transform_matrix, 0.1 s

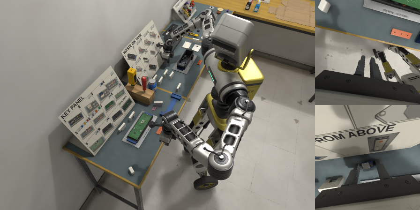R 219 -520 863, 0 0 -100, -52 -86 0, 46. L 360 200 972, -1 0 -100, -59 -81 0, 15. Base. Camera 519 721 1960, -12 -61 -78, -99 16 2
right matrix: 0.855 -0.519 -0.001 0.219 -0.519 -0.855 -0.001 -0.520 0.000 0.002 -1.000 0.863; gripper: 0.046
left matrix: 0.811 -0.585 -0.006 0.360 -0.585 -0.811 0.001 0.200 -0.006 0.003 -1.000 0.972; gripper: 0.015
base: 0.000 0.000 0.000

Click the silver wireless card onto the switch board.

right matrix: 0.855 -0.518 -0.002 0.218 -0.518 -0.855 -0.002 -0.520 -0.001 0.002 -1.000 0.863; gripper: 0.006
left matrix: 0.811 -0.585 -0.006 0.360 -0.585 -0.811 0.001 0.200 -0.005 0.003 -1.000 0.972
